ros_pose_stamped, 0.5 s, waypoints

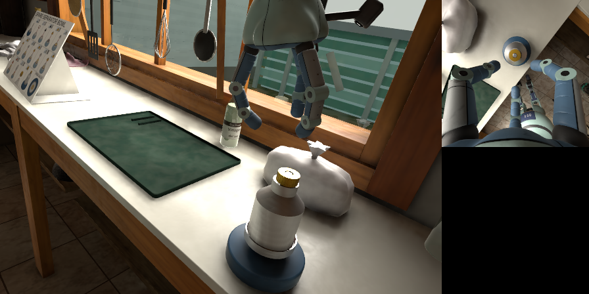R 527 -146 250, 25 -7 -97, -81 -56 -17, 59, tips 0 -38 146, 33 18 146, -32 19 146. Base. Camera 326 -442 351, 34 84 -41, 94 -30 16
pose: {position: {x: 0.5269, y: -0.1456, z: 0.2501}, orientation: {x: -0.874, y: 0.468, z: -0.128, w: 0.028}}
gripper: {position: 0.0592}
thumb: {thumb_x: 0.0000, thumb_y: -0.0375, thumb_z: 0.1462}
index: {index_x: 0.0331, index_y: 0.0185, index_z: 0.1463}
middle: {middle_x: -0.0322, middle_y: 0.0190, middle_z: 0.1463}
base: {forward: 0.0000, left: 0.0000, turn_left: 0.000}

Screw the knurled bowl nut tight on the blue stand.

pose: {position: {x: 0.4880, y: -0.1353, z: 0.2654}, orientation: {x: -0.863, y: 0.460, z: -0.201, w: 0.046}}
gripper: {position: 0.0593}
thumb: {thumb_x: 0.0000, thumb_y: -0.0376, thumb_z: 0.1462}
index: {index_x: 0.0332, index_y: 0.0187, index_z: 0.1462}
middle: {middle_x: -0.0323, middle_y: 0.0189, middle_z: 0.1462}
base: {forward: -0.0001, left: 0.0000, turn_left: 0.000}
